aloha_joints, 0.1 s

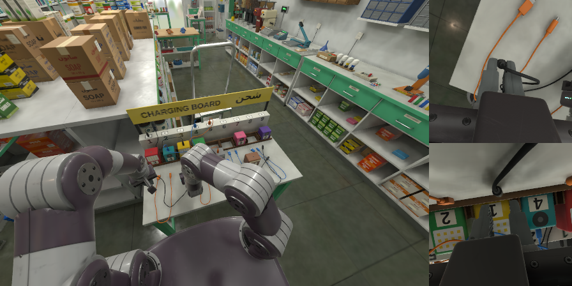R joints -35 33 57 85 -151 55 -3, 500 8 38, 85 10 -51, -12 99 -1, 24. L joints -3 -6 53 99 -11 23 29, 409 186 137, 20 6 -98, 28 -96 -1, 10. Torso joints 696. Base. Camera 17 -22 771, 64 -19 -74, -29 -96 0
[-0.059, -0.105, 0.920, 1.731, -0.199, 0.402, 0.513, 0.11, -0.608, 0.575, 0.994, 1.488, -2.630, 0.965, -0.054, 0.26, 0.696, 0.000, 0.000, 0.000]

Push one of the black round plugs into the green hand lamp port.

[-0.059, -0.105, 0.920, 1.732, -0.198, 0.402, 0.512, 0.00, -0.608, 0.621, 0.994, 1.448, -2.624, 0.974, -0.043, 0.26, 0.696, 0.000, 0.000, 0.000]
